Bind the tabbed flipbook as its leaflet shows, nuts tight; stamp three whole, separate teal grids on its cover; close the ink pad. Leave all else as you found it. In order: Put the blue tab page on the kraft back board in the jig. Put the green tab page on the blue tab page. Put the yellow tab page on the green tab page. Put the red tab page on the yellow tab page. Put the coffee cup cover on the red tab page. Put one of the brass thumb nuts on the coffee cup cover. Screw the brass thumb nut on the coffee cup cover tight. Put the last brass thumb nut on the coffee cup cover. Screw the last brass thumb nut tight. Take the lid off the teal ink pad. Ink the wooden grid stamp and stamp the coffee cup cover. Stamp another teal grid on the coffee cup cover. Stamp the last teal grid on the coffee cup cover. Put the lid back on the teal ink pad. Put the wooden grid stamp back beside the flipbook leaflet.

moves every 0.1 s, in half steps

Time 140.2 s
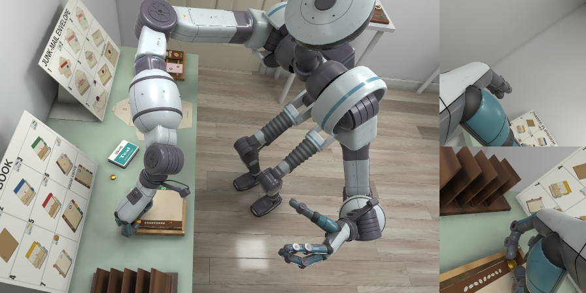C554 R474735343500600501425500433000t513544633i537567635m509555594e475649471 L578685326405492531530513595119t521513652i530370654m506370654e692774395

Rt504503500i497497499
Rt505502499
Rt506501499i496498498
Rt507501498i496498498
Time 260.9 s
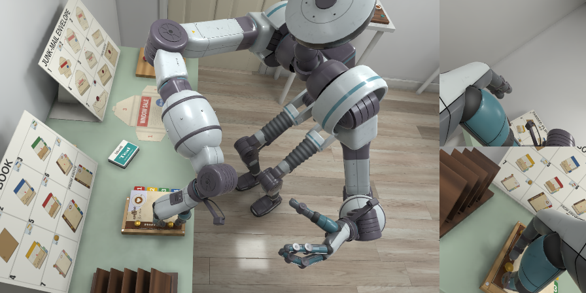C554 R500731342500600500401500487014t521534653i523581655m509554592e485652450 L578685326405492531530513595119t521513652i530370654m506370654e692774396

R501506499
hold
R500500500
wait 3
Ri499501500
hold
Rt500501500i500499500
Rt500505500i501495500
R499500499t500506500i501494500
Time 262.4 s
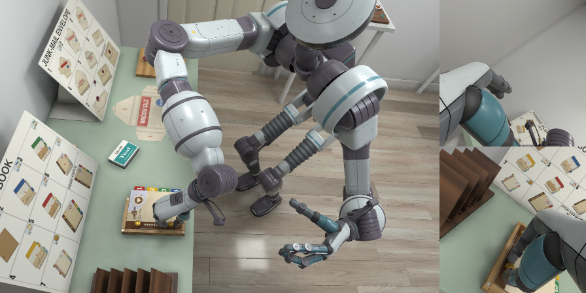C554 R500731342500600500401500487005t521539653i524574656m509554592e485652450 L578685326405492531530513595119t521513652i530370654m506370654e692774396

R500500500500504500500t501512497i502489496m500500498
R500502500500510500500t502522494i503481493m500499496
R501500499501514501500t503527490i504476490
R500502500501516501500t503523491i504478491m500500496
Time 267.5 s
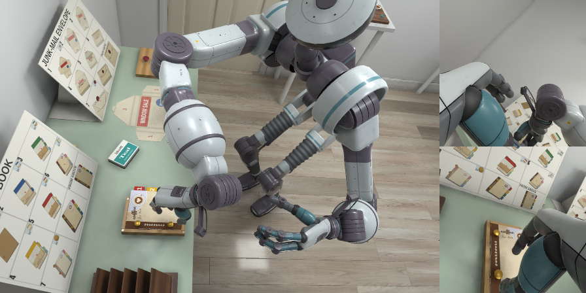C554 R498723346497600496408499540034t521521653i521596655m509554592e488655444 L562690335411509544545527585096t522501653i530384655m506383654e691770384

R454498606476500509500t500489500i500511500e439430620 L396524562462526480500t500489501i500506501m500505500e469468403
R450506616474500510500t500489500i500511500 L397524563462526480500t500496500i500502500m500503500e461464394
R447514621473500512500t500491500i500509500 L395528563464526479500m500505500e453458388
R447514619473500512500i500505500 L393526562464526479500i500501499e442448385
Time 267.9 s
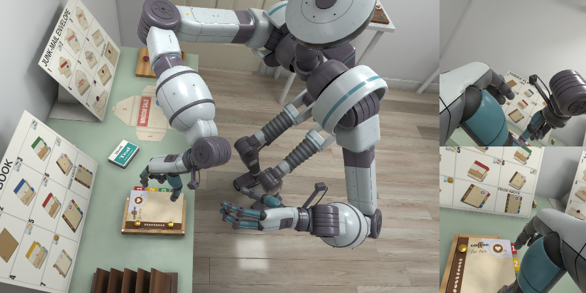C554 R488724368489597478408499540054t521507654i521609655m509554592e475646470 L541696348423533554564539567087t522495653i530388655m506387654e684764364

R447512619471500510500 L395524563462526480500t500494500i500502500m500503500e426444386
R448512617473500512500 L396524565462526480500t500484500i500508501m500505500e410444392
R451512612474500510500 L399524562462526480500t500501500i500500499m500499500e400450405
R456512605476500509500 L405522559464524482500i500498499m500498500e382466430
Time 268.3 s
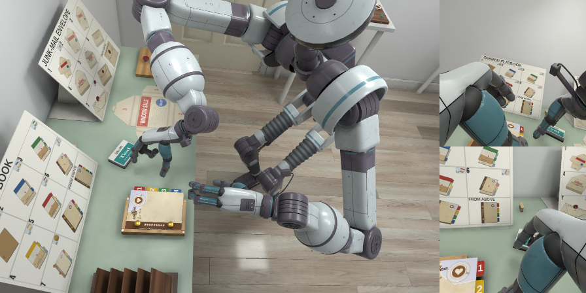C554 R477725390482590459408500539057t521505654i521611655m509554592e467648501 L521703361440557556580543543073t522486654i530393655m506391655e667753343

R457514598478500509500 L406522558465524483500e355492463
R462512591478500509500 L402522562467524482500e344494474
R462510582480502508500 L397522566464524482500e342476472
R465510577481502506500 L396526567462526480500t500501500
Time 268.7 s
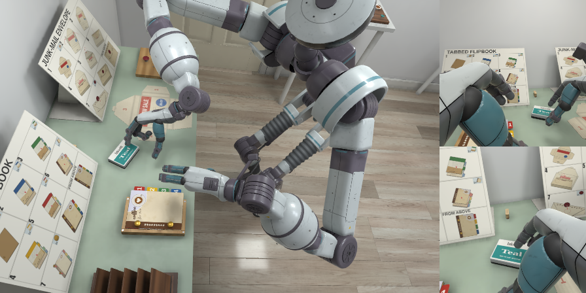C554 R469727408477581446408500540057t521505654i521611655m509554592e466653527 L502709373457576549590539518085t522494653i530389654m506389654e638750336

R469508570483500508500 L396526567464526482500
R471508568483500508500 L399524565465524483500
R475508559487500507500e518534590 L407522562467522485500
R482506542490500504500e516530567 L416520557469520485500
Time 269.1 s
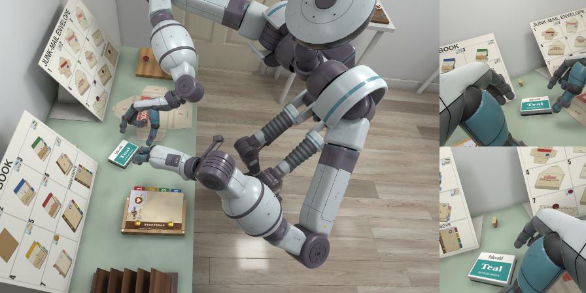C554 R463729421473574438408500540057t521505654i521611655m509554592e469659547 L483715385476591534596529493086t521495653i530389654m506389654e608741333

R489502521494500503500 L422520551472520488500
R496500507 L426518547473518489500
L429520547475518488500
L429520550475518488500
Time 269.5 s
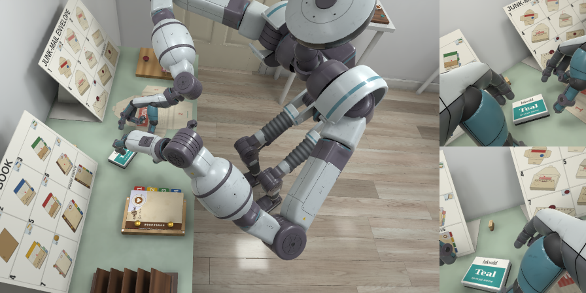C554 R461729424473572436408500540057t521505654i521611655m509554592e470661552 L469719394488597519596516475086t521495653i530389654m506389654e586732337

L429520550475518488500
L432520547475516488500
L444514539479514492500
L461510528485510495500
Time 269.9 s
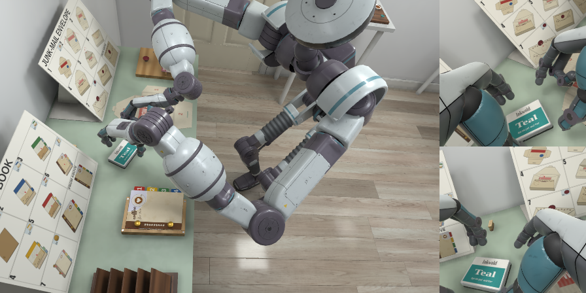C554 R461729424472572436408500540057t521505654i521611655m509554592e470661552 L455724403499600504593502462086t522495653i530389654m506389654e568723345

L478506515
L491504505497502500500
hold
L500498500
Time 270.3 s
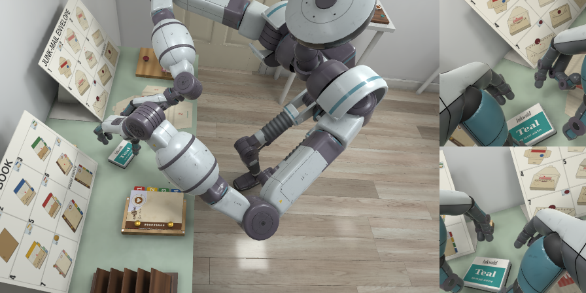C554 R461729424473572436408500540057t521505654i521611655m509554592e470661552 L453725405500600500592500460086t522495653i530389654m506389654e565722347

hold
L500502500
R496506493499500501500 L499510499
R493514484 L499520499
R488522476499498501500 L496532496
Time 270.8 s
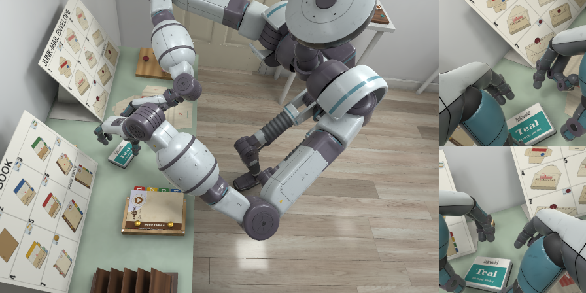C554 R461730422472571436408500540057t521505654i521611655m509554592e470662550 L453726405500600500592500460086t522495653i530389654m506389654e565723347

R485526473499498501500 L496538496
R487526474 L497538497
R491524478499500501500 L499532499
R492520480 L500528500
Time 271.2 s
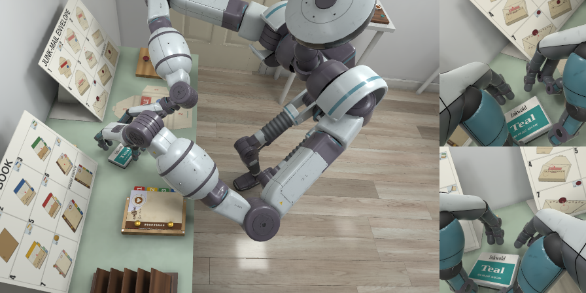C554 R458735417472571435408500539057t521505654i521611655m509554592e468665545 L452733404500600500592500460086t522495653i530389654m506389654e567726348

R494520481 L500526500
R493516484e495502480 L500522500
R496512490 L500516500
R497504494
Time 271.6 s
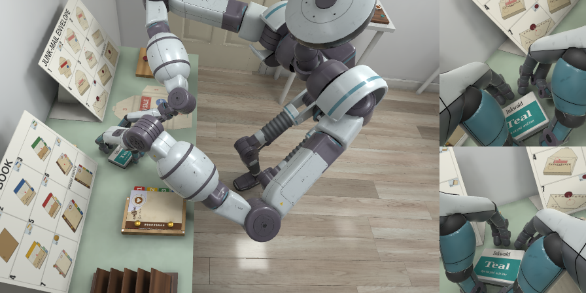C554 R457738414472570435408500539057t521505654i521611655m509554592e467666541 L452738404500600500592500460086t522495653i530389654m506389654e569728348

hold
L500500500
hold
Li500502500
Lt500497500i500505500m500504500
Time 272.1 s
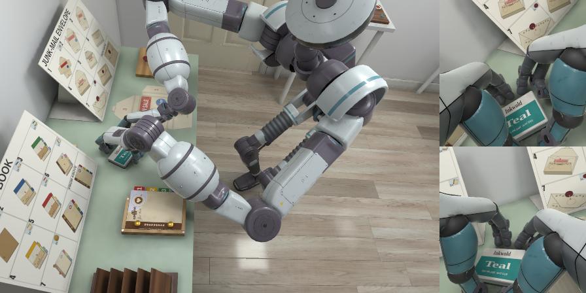C554 R457739414472570435408500539057t522505654i521611655m509554592e467666541 L452738404500600500592500460085t522495653i530390654m506389654e569728348

Rt499499500 Lt500493500i500508500m500507500
Rt498499499 Lt500490500i500510500m500510500
Lt500489500i500511500m500511500
Lt500490500i500506500m500511500
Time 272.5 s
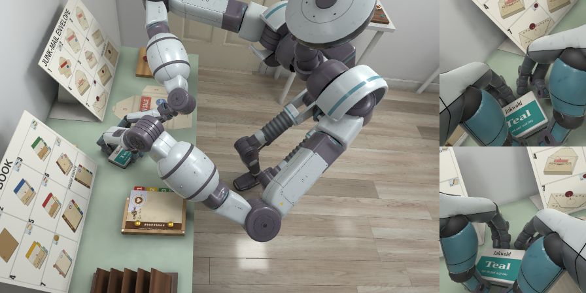C554 R457739414472570435408500539058t522504653i521611655m509554592e467666541 L452738404500600500592500460065t522486653i530401654m506400655e569728348

Lt500502500i500500501m500505500
Lt500497500i500502500m500500499
Lt500489499i500507499m500502499
Lt501480498i500512499m500504499
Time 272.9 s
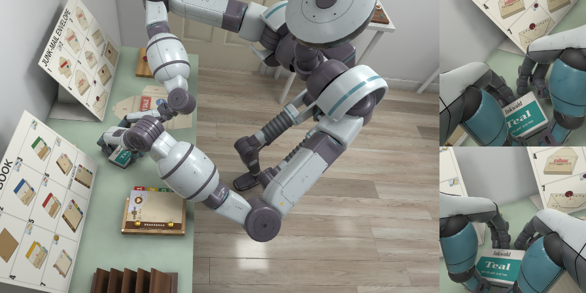C554 R457739414472570435408500539058t522504653i521611655m509554592e467666541 L452738404500600500592500460064t521486653i530402654m506401654e569728348

Rt498500501 Li500511499m500505499
L499498499t501480498i500514499m500508499
L499496499499498499500i500514498
Rt498500500 L499492499
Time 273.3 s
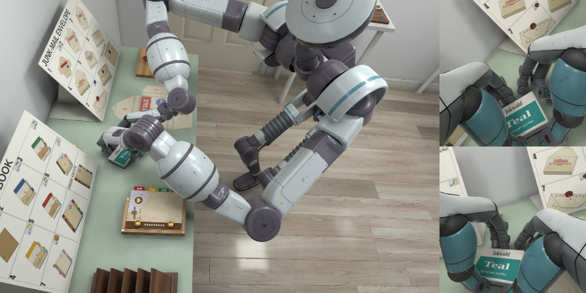C554 R457739414472570435408500539057t521505654i521611655m509554592e467666541 L452738404500600500592500461062t521485653i530402655m506402654e569728348

L500490500
hold
hold
Rt498500499
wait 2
Rt499502500i500499500
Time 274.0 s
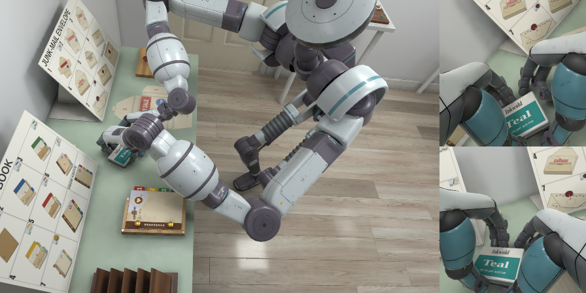C554 R457739414472570435408500539058t521505653i521611655m509554592e467666541 L452737404500600499592499461062t521485653i530403655m506402654e568727348

Rt500506500i500495500
Rt500509500i500492500
Rt500511500i500490500
Rt499512500i500489500
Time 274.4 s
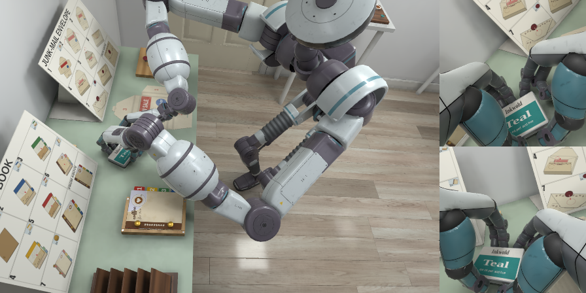C554 R457739414472570435408500539044t522513653i521601655m509554592e467666541 L452737404500600499592499461062t521485653i530403655m506402654e568727348

Rt499501500i500499500
Rt499504500i500498500m500501499
Rt500511499i502490499m500500497
Rt500519498i502483498m500499496
Rm500500496
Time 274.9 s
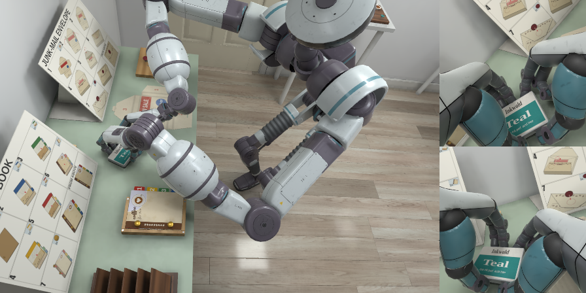C554 R457739414472570435408500539040t522516653i522599654m509554589e467666541 L452737404500600500592500461062t522485653i530403655m506402654e568727348

Rt500521498i502481498m500500496
Rm500500496
Rm500500496 L500498500
Rm500500496 L500496500
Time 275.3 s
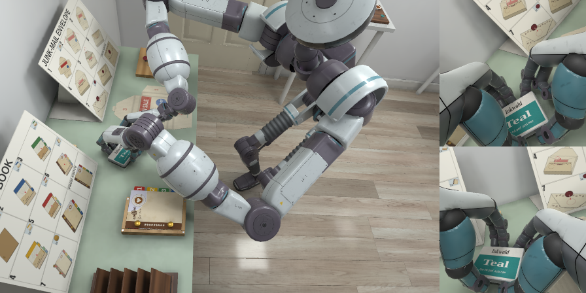C554 R457739414472570435408500539040t522516653i522598655m509554584e467666541 L452737404500600500592500461062t522485653i530403655m506402654e568727348

L500494500
Rm500500497 L500490500
L500486500
Rm500501498 L500482500
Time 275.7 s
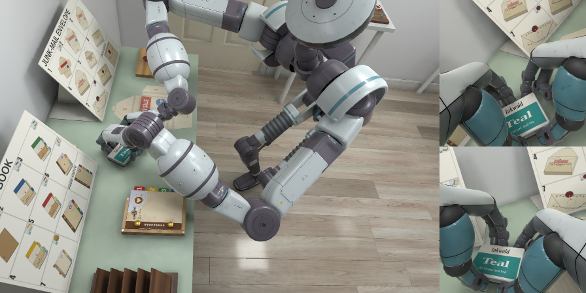C554 R457738414472570434408500539040t523516653i522598655m509554580e467666541 L452735404500600499592500461062t522485653i530403655m506402654e568727348

L501478499
R500504500506500497500m500502498 L501470499
R499500499507500496500 L500470500
R500500497510500496500 L500466500
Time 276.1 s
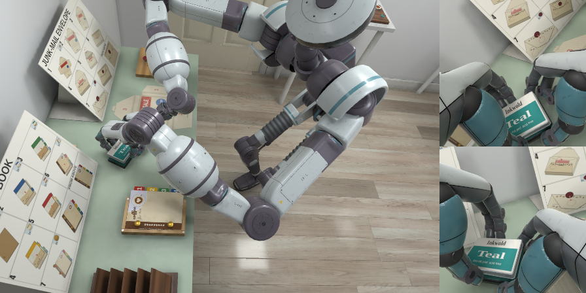C554 R457739414473573437408500539041t522516653i522599655m509556578e467665541 L452729404500600499592500461062t522485653i530403655m506402654e566724348

R500500497510500496500 L500466500
L500476500
hold
hold
Rt500519498 L500498500
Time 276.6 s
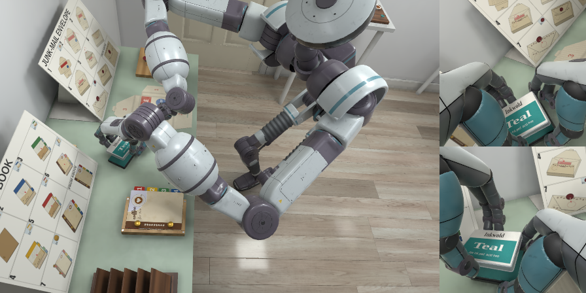C554 R457739414475575440408500539041t523517653i522599655m509556578e467664539 L452725404500600500592500461062t522485653i530403655m506402654e565722347

Rt500509499i501491499 L499490499
Rt500499500i500501500 L500476494501498501500
L501456480501492504500
Rt500499500 L503438462500482506500
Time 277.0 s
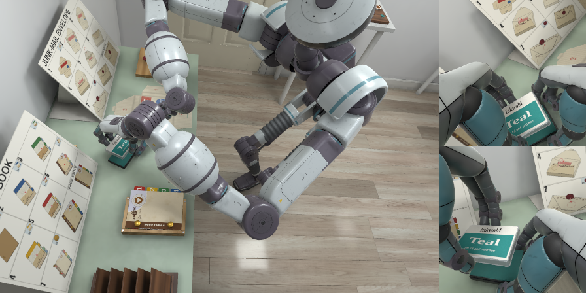C554 R457739414474575440408500539043t523515653i522601655m509556578e467664539 L452721402499600500593501463062t522485653i530403655m506402654e564720346

Ri500501500 L500424442500474508500
R500500500t499499500i500501500 L499422429501468510500
R501496504t499495500i500505500m500500502 L501420422501466513500
R504488510t499493500i500507500m500499507 L501420422501464513500
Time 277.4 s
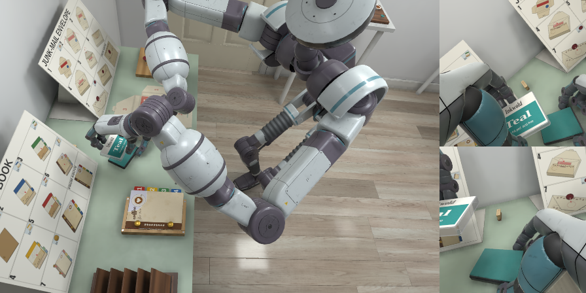C554 R457739414474575440408500539046t523513653i522603655m509556579e467664539 L452705389492600500598508483062t522485653i530403655m506402654e566714341

R506474519t499495500i500504500m500498509 L503420424500464514500e514464468
R506464524t499499500m500498509 L503420424500464514500
R492458521504496499500m500500507e512470530 L501422425500464514500
R471456510509492497500m500500505 L500420424501464513500
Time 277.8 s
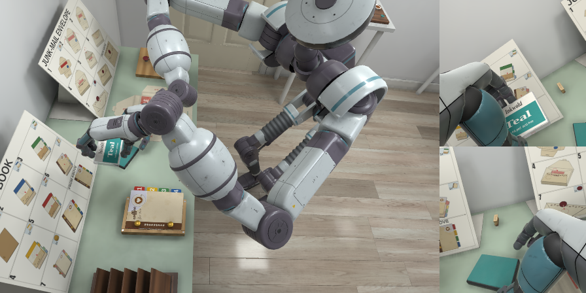C554 R458732418475576440408500538051t521509653i522607655m509554590e468661545 L452689373483598497598517508062t522485653i530403655m506402654e569707336

R439456497513488496500 L500422426500466511500
R420466487517484495500 L501434431498468510500t502479498i499513499
R403472484519482496500e507466507 L499446446498474510500e497480491
R397484487519480496500e504470502 L500464465500482506500e497482491
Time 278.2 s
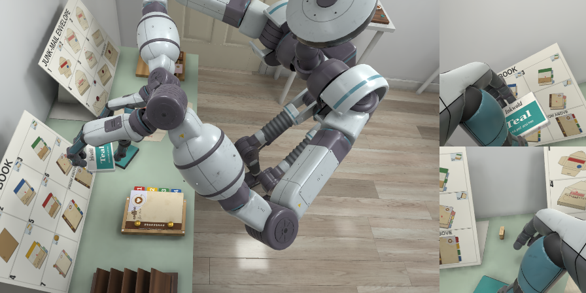C554 R443725416483583446404498528051t521509653i522607655m509554592e470653548 L452675359477597493592525529062t522485653i529402655m506402654e569700333

R397494492517482495500e503476497 L499482484
R398500497517482495500
R405504501516484496500
R415508506514486498500 L500500500499500501500
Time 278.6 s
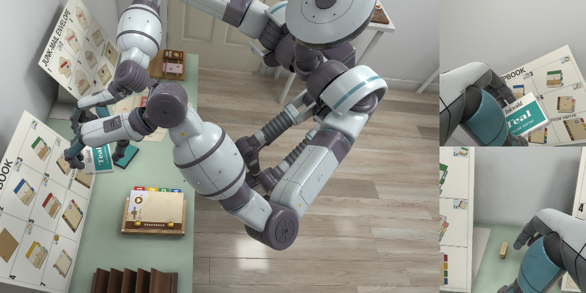C554 R423725415492589455401499516051t521509653i522607655m509554592e470650547 L452672357476597492591525532062t522485653i529402655m506402654e569699332

R426508512511488498500
R437508515511490498500
R454506513507492499500
R469504507506494500500
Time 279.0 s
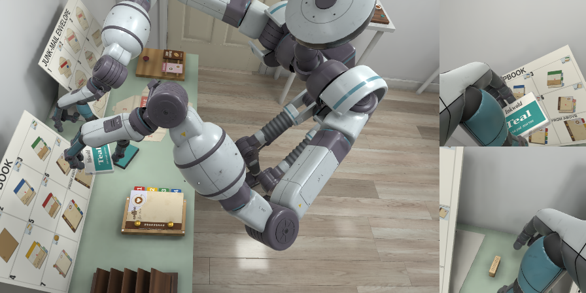C554 R411727418497592462400500508051t521509653i522607655m509554592e470650545 L452672357475597492591526532062t522485653i529402655m506402654e569699332

R484502504e500496497
Re501490499
hold
hold
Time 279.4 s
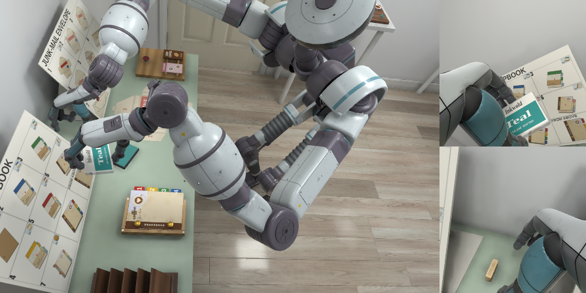C554 R409727418497593463400500507051t521509653i522607655m509554592e470649545 L452672357475597492591526532062t522485653i529402655m506402654e569699332

hold
R499506493t500503500i500497500 Lt500480498i500513498
R498510483t500507500i500494500
R498518472t500510500i500491500
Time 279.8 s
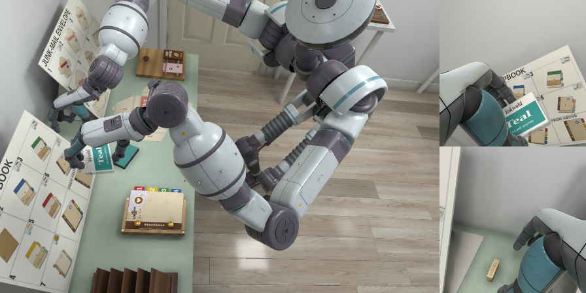C554 R408728417497593463400500507046t522512653i522604655m509554592e469649543 L452672357475597492591526532062t522485653i529403655m506402654e569699332

R500520465499500499500t500502500i500498500
R500524470t500507499i500492499m500500498
R499526479t500501500i500498500m500500501
R499526487t499500500
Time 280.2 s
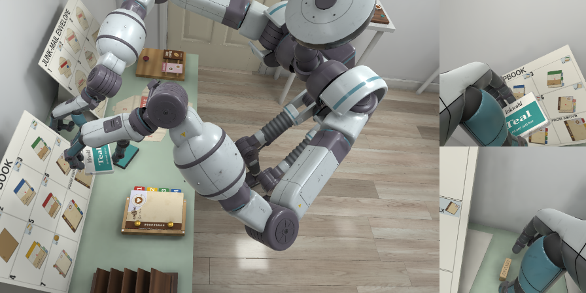C554 R408733411498593463400500507035t522520653i522596654m509554592e468651537 L452672357475597492591526532062t521485653i530403655m506402654e569699332

R499524490t500507500i500493500m500500499
R497520491t500501500i500499500m499500500
R499514493t500504500i500496500
R500508494t500498500i500503500m500500501
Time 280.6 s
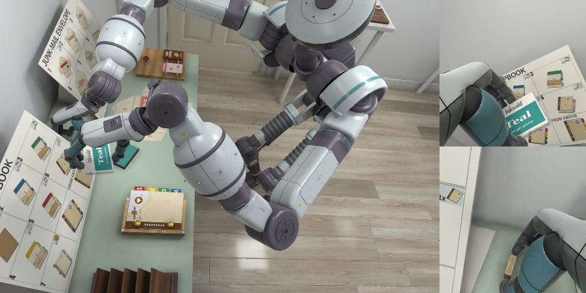C554 R408737409498593463400500507032t521522653i522594655m508554592e467653535 L452672357475597492591526532062t521485653i530403655m506402654e569699332

Rt500498500
hold
hold
hold
Rt500504500i500497500
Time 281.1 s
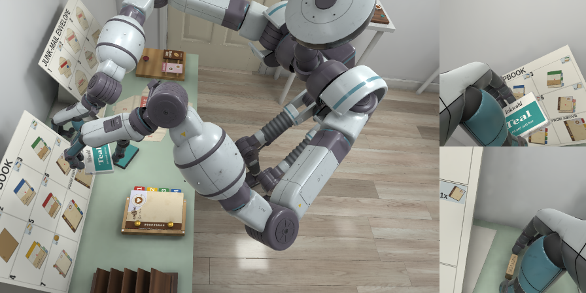C554 R408737409498593462400500507034t521520653i522595655m509554593e467654535 L452672357475597492591526532062t521485653i530403655m506402654e569699332

Rt500508500i500493500
Rt500510500i501490500
Rt500511500i501489500
Rt500510500i501489500
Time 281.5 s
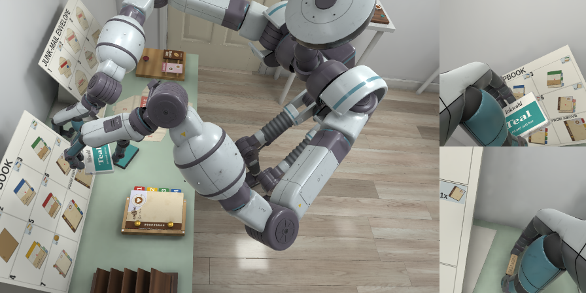C554 R408737409498593462400500507020t521530654i522586655m509554593e467654535 L452672357475597492591526532062t521485653i530403655m506402654e569699332

Rt500501499i500497499
Rt501509497i502490497m500500497
Rt502517495i503482495m500499496
Rt502520495i503481495
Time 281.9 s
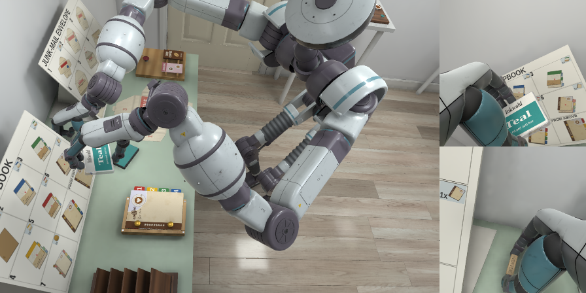C554 R408737409498593462400500507019t521530653i523585654m509554589e467654535 L452672357475597492591526532062t521485653i530403655m506402654e569699332

Rt502521495i503480495m500500496
Rm500500496
Rm500500496
Rm500500496
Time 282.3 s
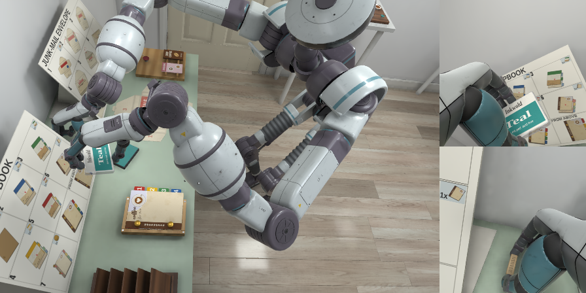C554 R408737409498593462400500507018t521530653i523585655m509553585e467654535 L452672357475597492591526532062t521485653i530403655m506402654e569699332

hold
R500494500m500500496
R501486501
R501466501
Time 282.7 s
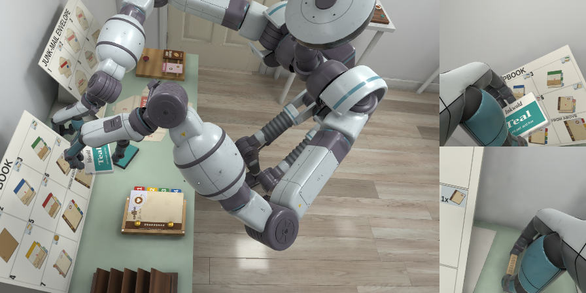C554 R408735409498593462400500507019t521530653i523585655m509554580e467653535 L452672357475597492591526532062t521485653i530403655m506402654e569699332

R503450500m500502498e505474506
R511442498e507468507
R530450497e507470507
R560470493500496500500
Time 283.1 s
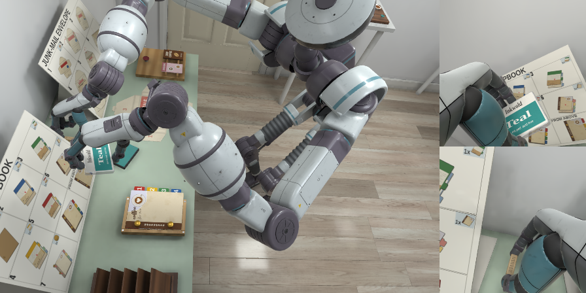C554 R412725409497593462400500507019t521530653i523585655m509556579e468648537 L452672357475597492591526532062t521485653i530403655m506402654e569699332

R589488490500494500500
R607500488500494500500
R609500488501494499500e503490503
R609502488501494499500e502488496
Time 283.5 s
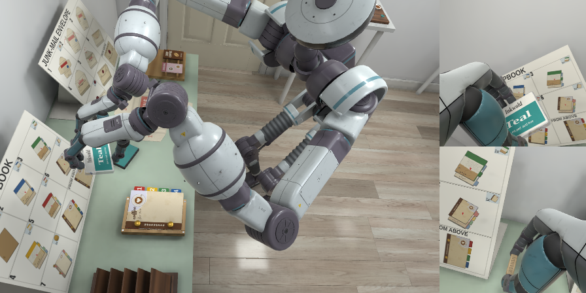C554 R433724407499593462400500503019t521530653i523585655m509556579e469646539 L452672357475597492591526532062t521485653i530403655m506402654e569699332

R608502487501492499500e502486493
R597506489
R578514493501494499500
R547520494t503520495
